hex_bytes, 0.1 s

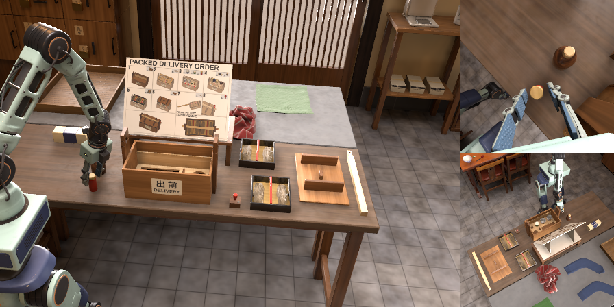R -463 1065 1330, -26 95 17, 56 0 83, 51. Base. Camera 1931, 3 58 82, 100 -5 0

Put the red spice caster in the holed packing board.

8008008008068017F3EAB800800800
